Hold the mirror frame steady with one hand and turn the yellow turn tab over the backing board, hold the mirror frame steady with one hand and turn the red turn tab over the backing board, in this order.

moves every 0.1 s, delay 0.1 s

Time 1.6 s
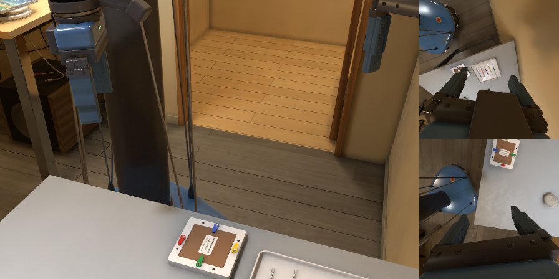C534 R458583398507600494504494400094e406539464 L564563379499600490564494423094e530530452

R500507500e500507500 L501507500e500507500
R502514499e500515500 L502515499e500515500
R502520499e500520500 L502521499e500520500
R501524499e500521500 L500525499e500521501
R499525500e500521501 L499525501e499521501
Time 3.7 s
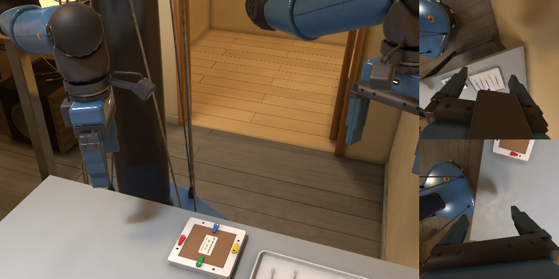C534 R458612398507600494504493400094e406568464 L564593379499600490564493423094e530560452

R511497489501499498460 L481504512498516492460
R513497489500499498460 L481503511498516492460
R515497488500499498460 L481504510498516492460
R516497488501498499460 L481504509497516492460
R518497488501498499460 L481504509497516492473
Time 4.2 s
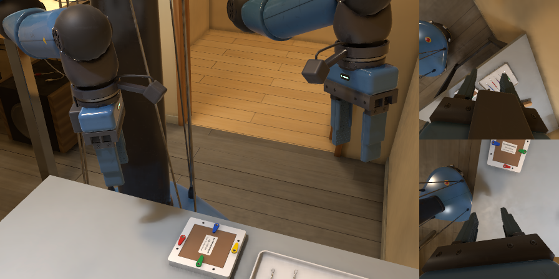C534 R464611392510599495506494400044e411568458 L554595385510598485537482409046e522565464

R519498488501499498470 L481504509498516492500
R519498489501499497500 L481504509498516493500
R519498490 L480505508498516493500
R519499490500499498500 L480505507498516492500
R520499490501498498500 L479504507497516492500
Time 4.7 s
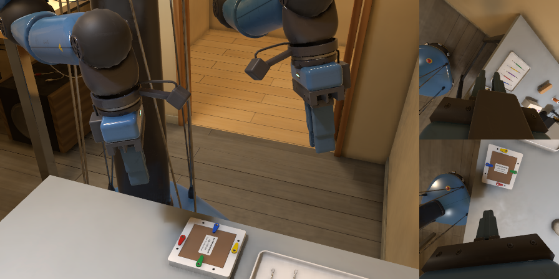C534 R475610386513599497508496400000e418567449 L543597390518595476504475403019e515568477

R520500491501498498500 L479504507497516492500
R520501492501499498500 L479505506498516493500
R520501492501499498500 L479506505498516493500
R521501492500499498500 L479506505497516492500
R521503493500499498500 L479506504497516492500
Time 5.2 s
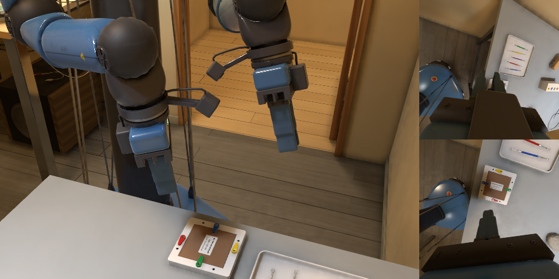C534 R486611380516599500511498401000e426564441 L532600393523591465470472409019e513568491

R520504494501498498500 L478506503498516493500
R520504494501498497500 L478506503498516493500
R521505494 L479507502497516492500
R520507495501499498500 L478508501497516492500
R520507495501498498500 L478509501498516493500
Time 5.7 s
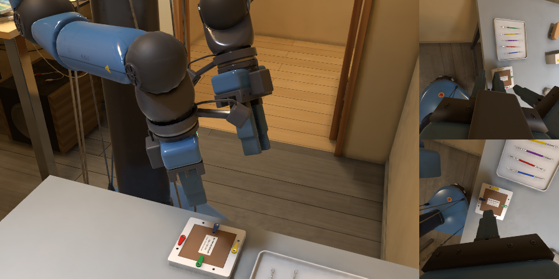C534 R498613377520598501513498401000e432561435 L519603395524585453439475425019e515567501

R519508496500499498500 L479509499498516493500
R518510497500499498500 L479510497497516492500
R516511498501499498500 L479511497497516492500
R515510499501499498500 L480512496498516493500
R512510499500499498500 L482513494498516493500
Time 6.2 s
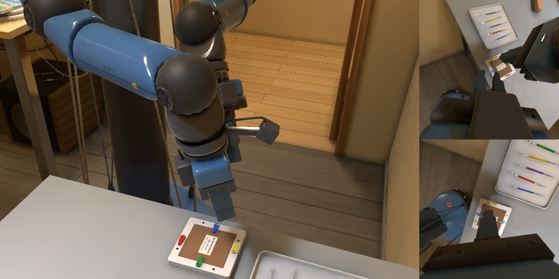C534 R508618375523597503516500401000e439556430 L507609394520579442416484449019e518566505

R511509499500499498500 L483514492497516493500
R509509500 L485515490497516492500
R508509501 L487516489498516492500
R506508501 L490518487498514494500
R505507501 L493519485498510496500
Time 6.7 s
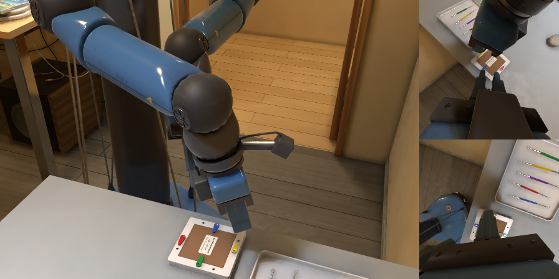C534 R514624374525597504517500401000e443553427 L499617390512574433403496478019e519567503

R505506500 L496517486499506498500
R503505500 L499514488500502499500
R502503500 L500508493
hold
hold
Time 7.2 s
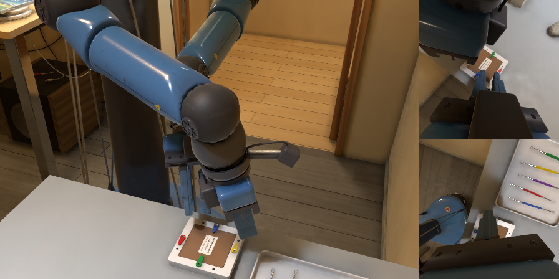C534 R516627375525597504517500401000e445552426 L497626383509572431401500488019e517568498

hold
L500501500
L500506500
L500510500
L500511501
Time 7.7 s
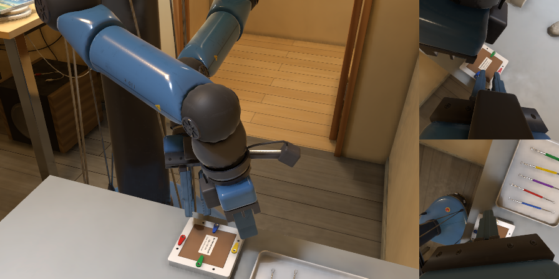C534 R516627375526597504517500401000e446552426 L497627383509572431401500488019e517568497

L500510501
L500508501
L500507501
L500508501
L501509501
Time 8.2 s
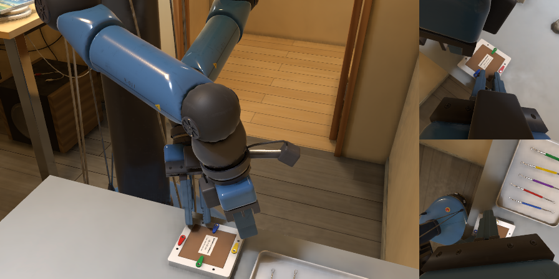C534 R516627375526597504517500401000e445552426 L497631383509571430401500487019e516568497

R500500499
hold
hold
hold
hold
R501506498
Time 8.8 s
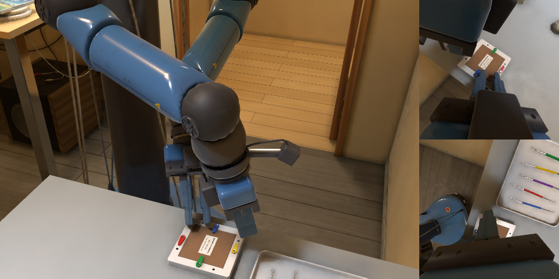C534 R516627375526597504517500401000e445552426 L497631383509571430401500487019e516568497

R502512497501499500500
R502512498
R500509499
R499506500
R499503499
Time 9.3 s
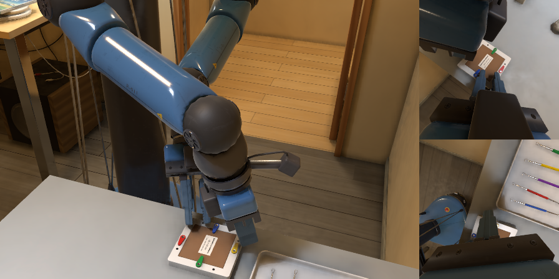C534 R517632375525597505518501402000e447550424 L497631383509571430401500487019e516568497

R498502499
R496502500
R494502500
R492502500
R493502500
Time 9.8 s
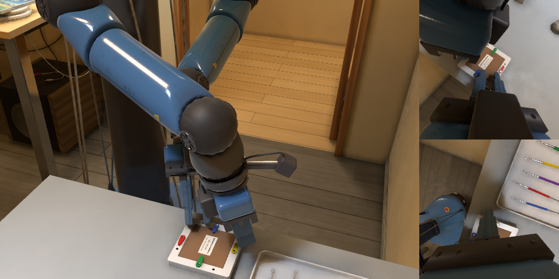C534 R516632375526596505518500402000e446551425 L497631383509571430401500487019e516568497

R495502499
R496502498
R496502497
R496502497
R496502497
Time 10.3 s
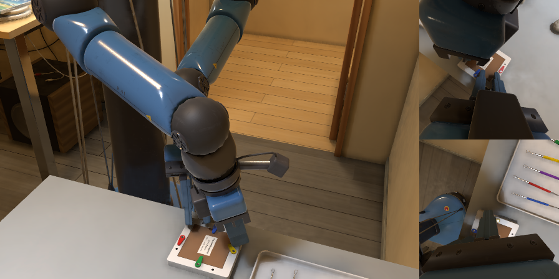C534 R513632375526596505518500402000e444552426 L496631383508571430401500488019e516568497

R497501497
R498501497
hold
R499501498
hold
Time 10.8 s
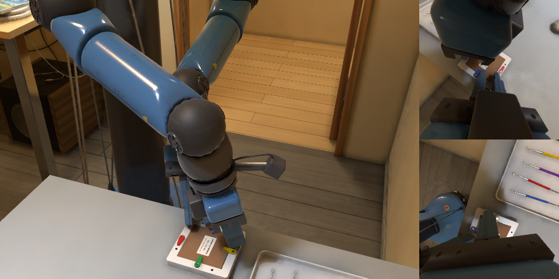C534 R512632374526596505518501402000e443553426 L496631383508571430401500488019e516568497

hold
hold
hold
hold
hold
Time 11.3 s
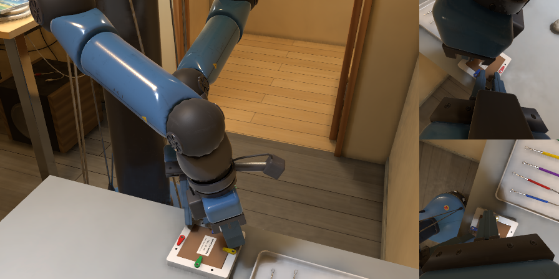C534 R512632374526596505518500402000e443553426 L496631383508571430401500488019e516568497

R501498500
R500494501
R493492497500502497500
R484492492501503494500
R474493491501505491500
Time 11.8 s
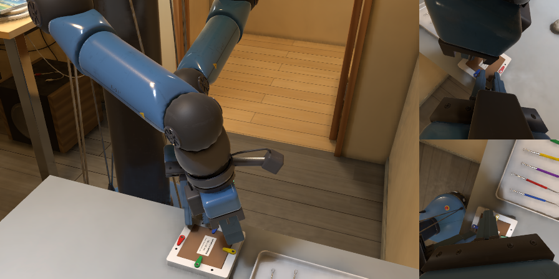C534 R510630374527596504517500401000e441555427 L496631383508571430401500488019e516568497

R467495493501506489500
R466500497502506489500
R470503501502505490500
R477505504501504492500
R484507504501503495500
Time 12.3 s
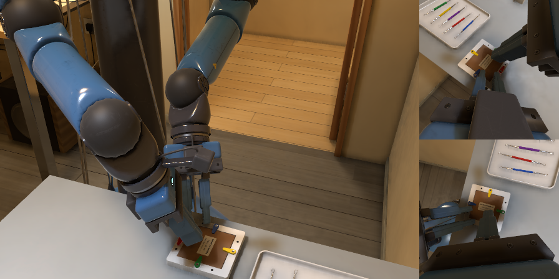C534 R494628372546589503507500400000e425563436 L496631383509571430401500488019e516568497

R492508502
R499508500500501499500
R501506499
R501504499
R503502498
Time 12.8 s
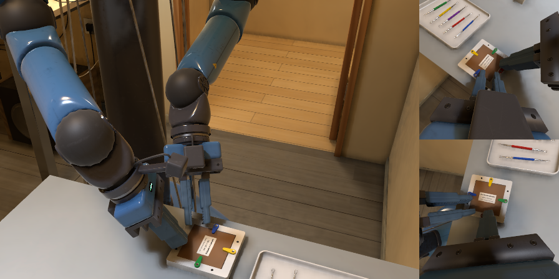C534 R489631373550586502503500400000e421565440 L496631383508571430401500488019e516568497

R504502498
R506502498
R507502498
R507502499
R506502499
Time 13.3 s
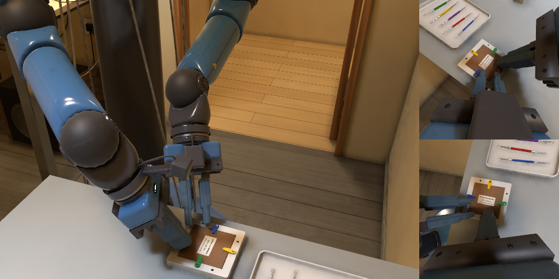C534 R491631373550587502503500400000e422564439 L496631383509571430401500488019e516568497

R505502500
R506502501
R506502501
R505502501
R504502501
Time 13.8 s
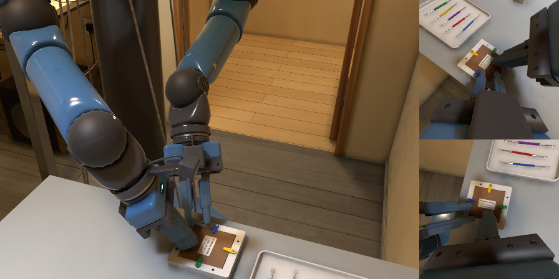C534 R493631373550587502503500400000e423564438 L497631383509571430401500488019e516568497

R503501501
hold
hold
hold
R500498498 L501505502
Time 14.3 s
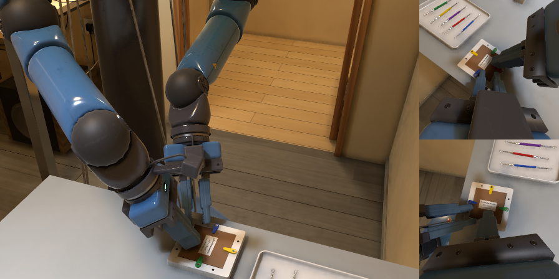C534 R494631373550587502503500400000e423564438 L497631383509571430401500488019e516568497

R499494496 L501499502
R496487494 L502491506
R491480493 L502482510
R485475491 L502475518
R480472488500499500540 L503472525500500500540
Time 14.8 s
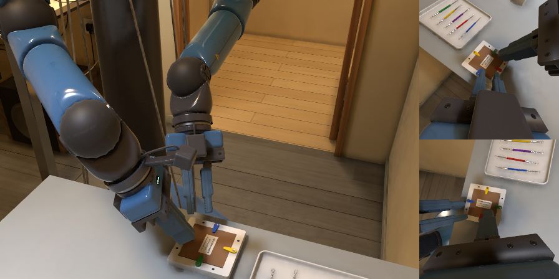C534 R492624370550587502503500400000e422564438 L497626386509572431401500488019e517567500

R476471485500499500540 L504471529500500500540
R475472483500500500540 L505472530500500500540
R477475484500500500540 L505475528500500500540
R479479486500500501540 L505478525500500500540
R483483489500500501540 L504482520500500500540
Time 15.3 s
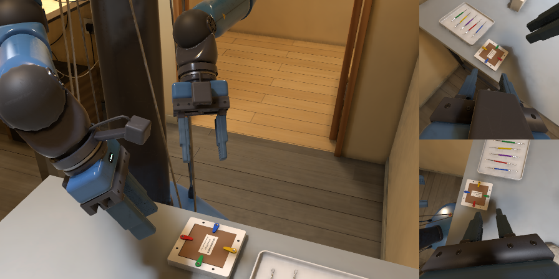C534 R478609362550586502504500400039e419564436 L500610402508572431401500488058e524563515

R488486492500500500540 L502486514500500500528
R493492496501500500533 L501493508
R498498499
R500500500500500500500 L500500500
hold
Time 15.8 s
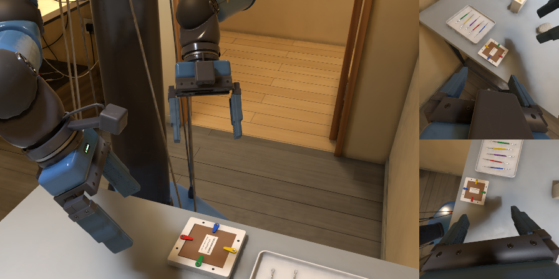C534 R474604359550587502504501400093e418563433 L501605407508572431401500488094e528560521

L500500500
hold
hold
hold
hold
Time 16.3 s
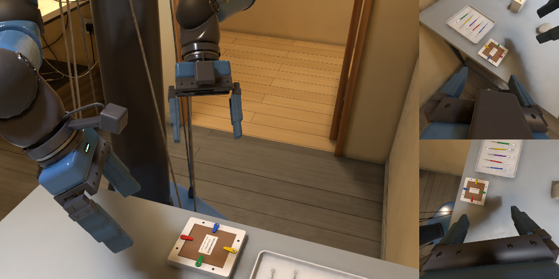C534 R474604359550587502504500400093e418563433 L501605407508572431401500488094e528560521

hold
R500500500
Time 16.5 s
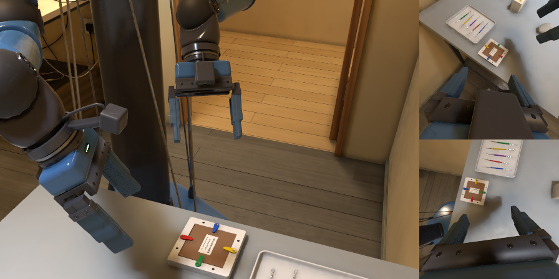C534 R474604359550587502504500400093e418563433 L501605407508572431401500488094e528560521

hold
hold
hold
hold
hold
hold
R500500500
done
